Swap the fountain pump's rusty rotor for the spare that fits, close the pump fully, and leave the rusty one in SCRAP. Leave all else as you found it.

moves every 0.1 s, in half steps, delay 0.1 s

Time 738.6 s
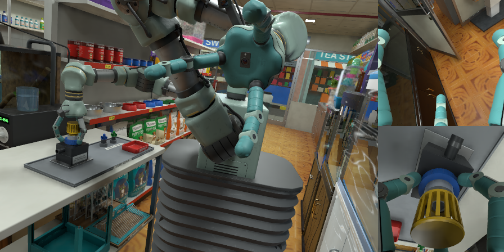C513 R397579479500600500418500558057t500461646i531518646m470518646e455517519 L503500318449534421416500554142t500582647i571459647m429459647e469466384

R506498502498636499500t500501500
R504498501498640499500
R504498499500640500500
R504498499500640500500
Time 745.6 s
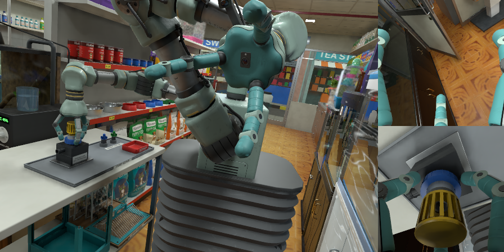C513 R397578479500600500600500506064t500460646i534520646m465520646e454521521 L503500318449534421416500554142t500582647i571459647m429459647e469466384

R504498501500640500500
R503498503500638500500
R504498501500624500500
R503498503500602500500
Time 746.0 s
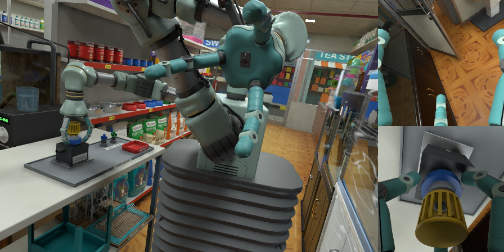C513 R397579479500600500574500433064t500460646i534520646m465520646e454524522 L503500318449534421416500554142t500582647i571459647m429459647e469466384

R504498501500566500500
hold
hold
R502496501
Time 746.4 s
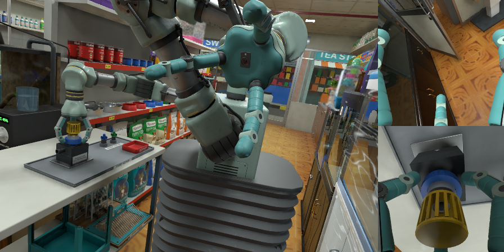C513 R397579479500600500544500410064t500460646i534520646m465520646e454526522 L503500318449534421416500554142t500582647i571459647m429459647e469466384

hold
hold
hold
R503500503t500508500i493496500m507496500
Rt500504499i496498499m505498499
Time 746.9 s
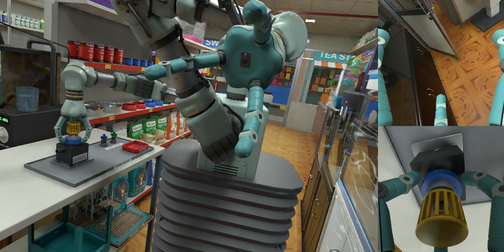C513 R397578479500600500544500410063t500460646i534520646m466520646e454525521 L503500318449534421416500554142t500582647i571459647m429459647e469466384

R503502503500498500500t500514496i482490494m518490494
R504500501500492500500t500501500i499499500m501500500
R504498501500466500500t500513497i483490495m517490495
R504498501500434500500t500525491i469482485m531482485
